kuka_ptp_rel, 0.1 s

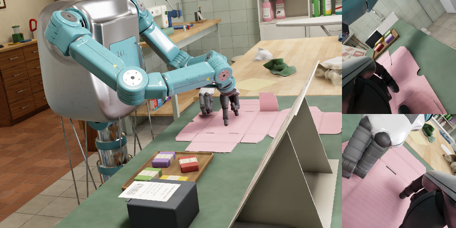R joints 55 12 -56 69 72 -67 -47, 505 0 15, 1 1 -100, 8 100 1, 62, tips 16 -7 124, 15 97 126, 6 44 71. L joints 30 23 -40 99 69 -67 -47, 407 26 12, 2 -21 -98, -8 97 -21, 15, tips 17 -26 107, 17 -67 107, 6 -44 74. Torso joints 350. Base. Camera 933 -1423 501, -40 87 -29, 92 38 -13

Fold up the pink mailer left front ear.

R: GRIP(46.7)
R: SET_thumb({thumb_x 0.0, thumb_y 1.0, thumb_z 0.0})
R: SET_index({index_x 0.0, index_y -1.1, index_z 0.1})
R: SET_middle({middle_x 0.0, middle_y -0.1, middle_z -1.7})
L: PTP_REL {A1 0.65, A2 1.65, A3 1.18, A4 2.73, A5 1.10, A6 -1.61, A7 1.96}
L: GRIP(15.0)
